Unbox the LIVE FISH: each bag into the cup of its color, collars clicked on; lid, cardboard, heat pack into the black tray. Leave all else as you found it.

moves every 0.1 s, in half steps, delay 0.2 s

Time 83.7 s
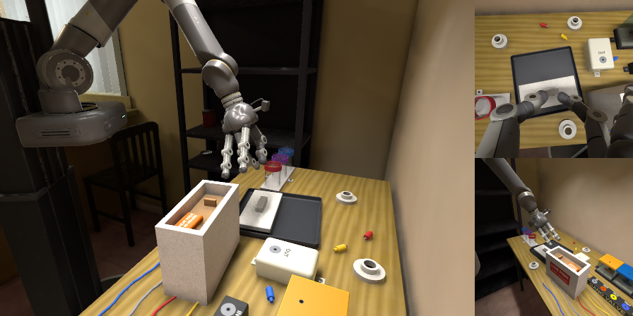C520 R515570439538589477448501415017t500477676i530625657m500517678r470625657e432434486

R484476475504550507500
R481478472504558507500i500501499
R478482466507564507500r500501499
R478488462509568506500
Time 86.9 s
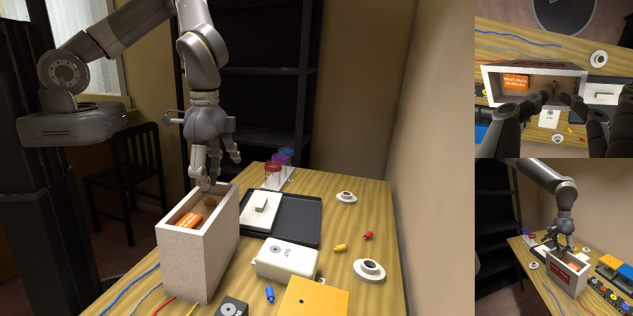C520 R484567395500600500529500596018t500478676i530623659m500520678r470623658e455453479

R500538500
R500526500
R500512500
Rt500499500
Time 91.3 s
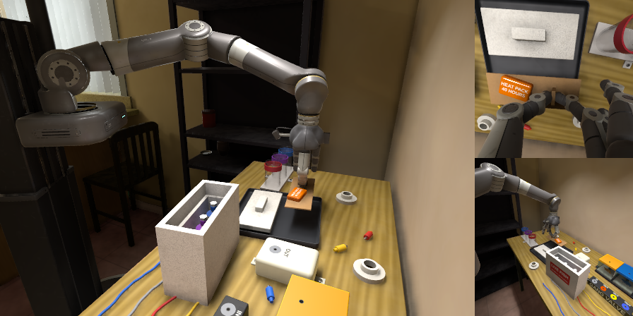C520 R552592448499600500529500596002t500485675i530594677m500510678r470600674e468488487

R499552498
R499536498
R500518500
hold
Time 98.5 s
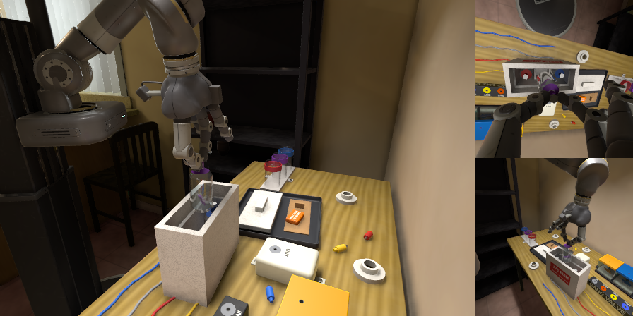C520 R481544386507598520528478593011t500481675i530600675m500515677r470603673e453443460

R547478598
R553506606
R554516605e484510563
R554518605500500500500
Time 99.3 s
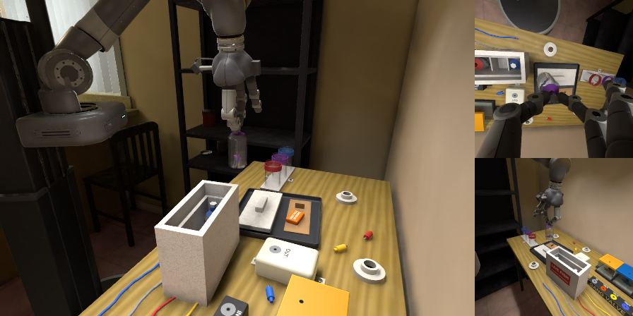C520 R502538428506598520529479594011t500481675i530599675m500515677r470603673e439438484

R553518606
R552518605e499524539
R553518604e501528538
R554518605
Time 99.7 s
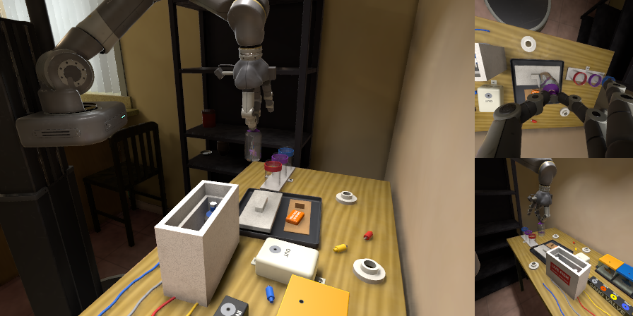C520 R514542451506598520529479594011t500481675i530599675m500515677r470603673e436441494

R553518606
R552518605
R552518605
R552516602
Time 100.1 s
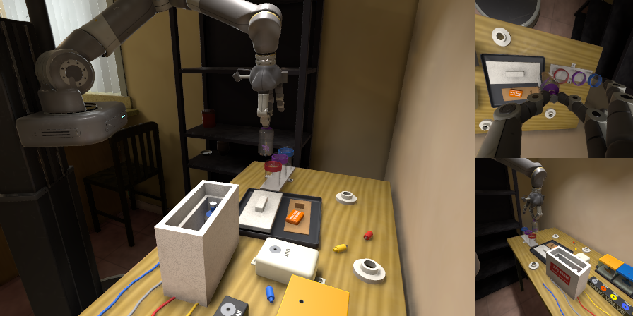C520 R524546472506598520529479594010t500481675i530599675m500515677r470603673e437448501

R550518599
R543518589
R536518574e517538515
R529520555
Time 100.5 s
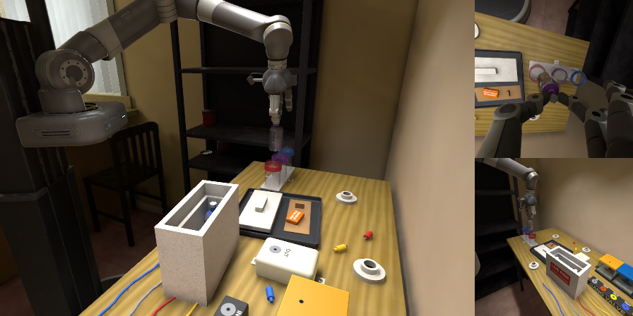C520 R537551497506598520529479594010t500481675i530599675m500515677r470603673e440455506

R520524537t500509497m500489496
R512520518
R505508504
R500500500
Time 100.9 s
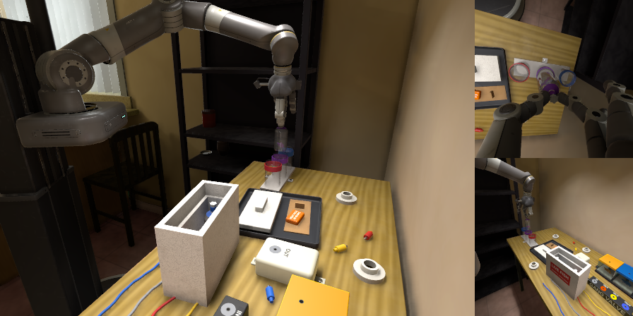C520 R542556509506598520528479594011t500481675i530599675m500515677r470603673e443463508

hold
hold
R499504498503498501500
R498508497504498499500
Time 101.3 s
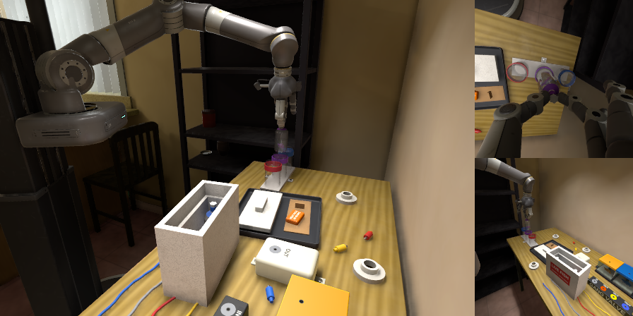C520 R542557509507598520528479593010t500481676i530599675m500515677r470603673e444464509

R497510495506500498500
R496514498506502498500
R499528498
R500544500
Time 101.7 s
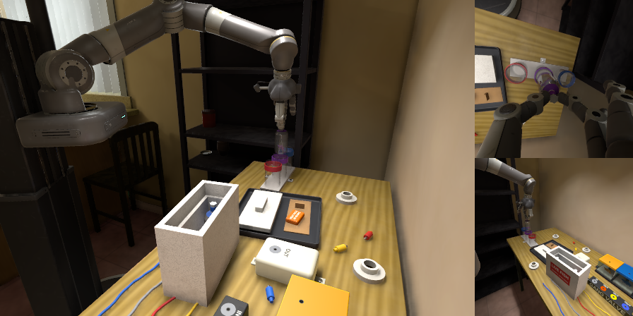C520 R542559508507597524528475593010t500481676i530599675m500515677r470603673e444463508

R500560500
R500568500
R499570498
R499566498
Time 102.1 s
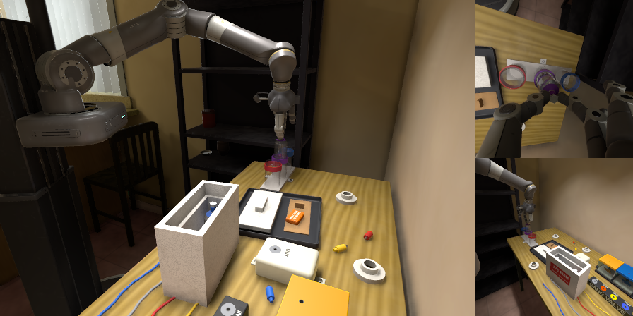C520 R542569509507597525528474592011t500481676i530599675m500515677r470603673e446467509

R500554500
R500540500
R500520500e502514506
R499504498e499506506
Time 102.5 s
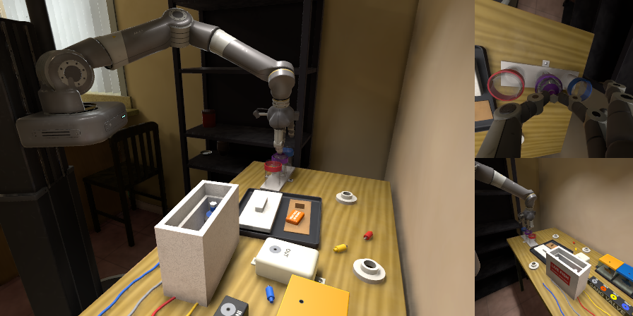C520 R542583509507597525528475592011t500481676i530599675m500515677r470603673e449475510

Re498502504
hold
R500500500t500507497m500492497r500504498
Rt500502499m500497499r500501499
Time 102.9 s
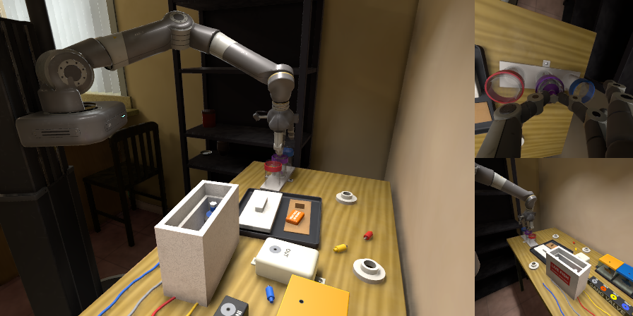C520 R542584508507597525528474592010t500482676i530599675m500515677r470603673e449477511

R499496498t500499500m500501500r500499500
R497480492t500498500m500502500r500499501
R491462482502498499500t500497500m500503500
R477456458503498498500t500496500m500504500
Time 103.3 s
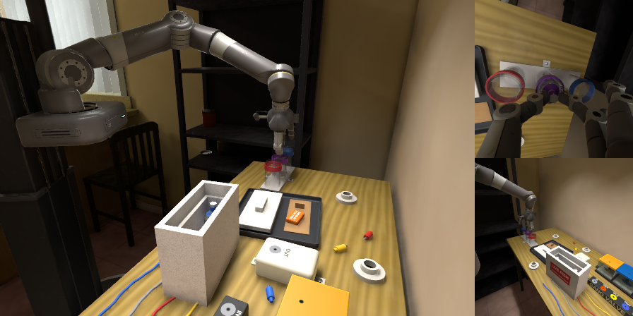C520 R542584508507597525528474592013t500480676i530599675m500517678r470603673e449477511

R465460428506500498500t500488500i500512492m500512499r500510493
R454468408509500499500t500487500i500518488m500513500r500511492
R448476398509500499500i500519487r500517487e496454469
R447480396509500499500i500515489r500512491e500462467
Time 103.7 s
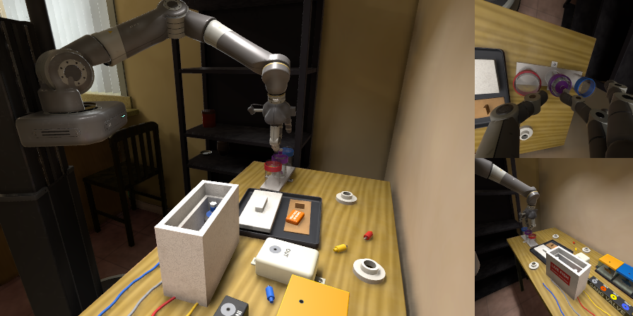C520 R536575497509596528527471592027t500474676i530604672m500525677r470607671e446468508

R447482396507500500500t500497500i500509493r500510492
R447482394507500500500i500506495
R446482395509500499500r500503497
R446482395508500497500e517476449
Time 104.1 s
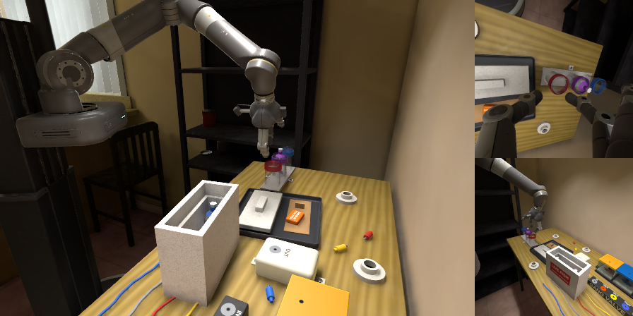C520 R524570474510593534527464590043t500466676i530622659m500532678r470623659e446458500

R447482394506500498500i500501499r500503497e518482447
R447482396507500500500e522484438
R448482395509500499500r500504496e522484431
R447482394509500499500e524488427
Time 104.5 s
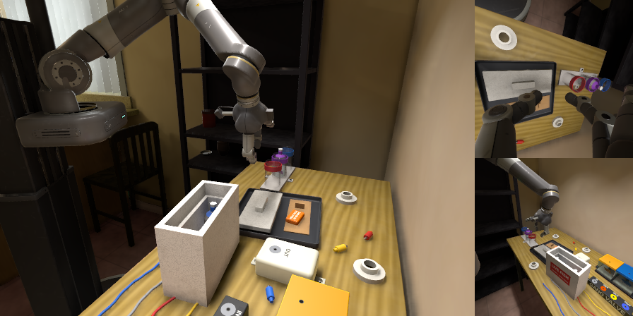C520 R512566450512591540526458587043t500466676i530624657m500532678r470622660e450452489

R446482395509500499500e522492424
R446482395509500499500e521496419
R447482396507500500500
R449484400506500498500
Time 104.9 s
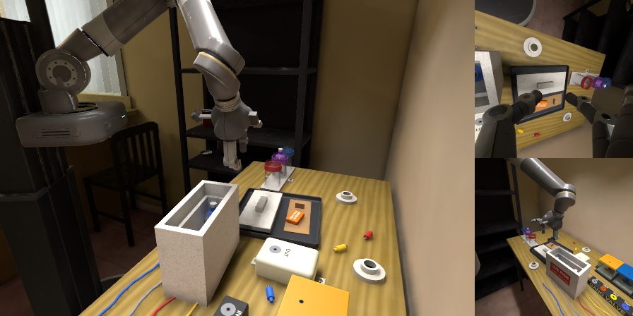C520 R500562427514587547525451584043t500466676i530625657m500532678r470622660e454449473

R452488405506500498500
R458492417506500498500
R465498432504500499500e512516437
R476510451503500501500
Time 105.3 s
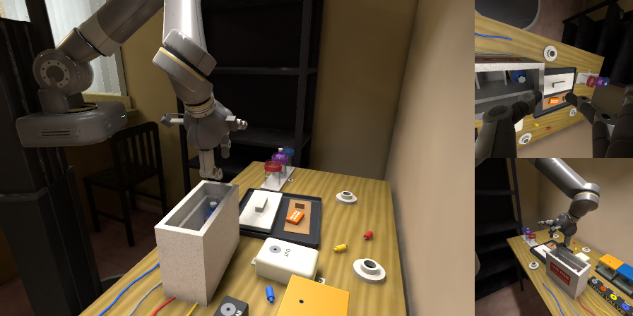C520 R489559405516584551524446581043t500466676i530625657m500532678r470622660e458448454

R485518469503500501500
R493514486
hold
hold
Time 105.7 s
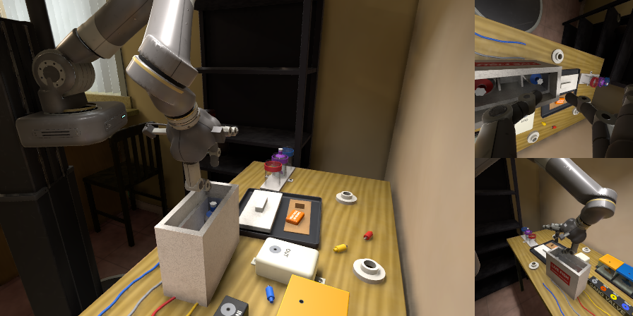C520 R484561396516583554524444579043t500466676i530625657m500532678r470622660e460452442

hold
R500500500
R500514500
R500536500
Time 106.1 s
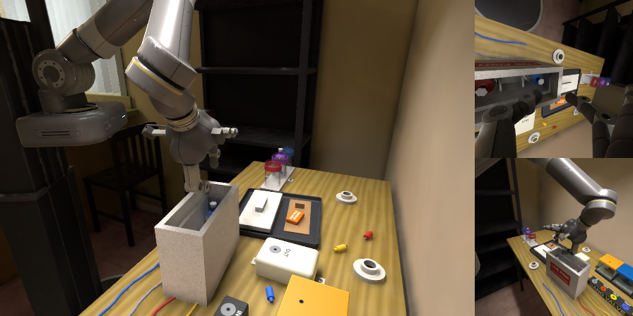C520 R484561396516583554524444579043t500466676i530625657m500532678r470622660e460452442

R499556498
R499568498
R497570499499502498500e527548494
R497568499
